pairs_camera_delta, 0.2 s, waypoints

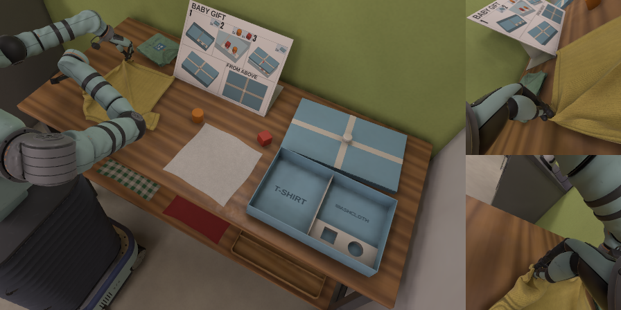R -563 -264 1252, -7 55 83, -37 -79 49, 0, tips 12 33 105, 18 43 106, 3 40 104. L -438 -402 1386, -7 55 83, -95 21 -22, 0, tips 12 -49 101, 18 -38 104, 4 -42 105. Base. Camera 994, 7 -55 -83

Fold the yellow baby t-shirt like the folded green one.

R: position x=+23 y=-1 z=-24 rotation rx=+0.3 ry=-0.3 rz=+0.2 thumb thumb_x=+5 thumb_y=+36 thumb_z=-21 index index_x=-2 index_y=-24 index_z=-13 middle middle_x=+1 middle_y=-10 middle_z=-6 | L: position x=+11 y=+0 z=-11 rotation rx=+0.2 ry=+0.0 rz=-0.9 thumb thumb_x=+6 thumb_y=-23 thumb_z=-15 index index_x=-3 index_y=+19 index_z=-11 middle middle_x=+1 middle_y=+12 middle_z=-7 | base forward=+0 left=+0 turn_left=+0.0
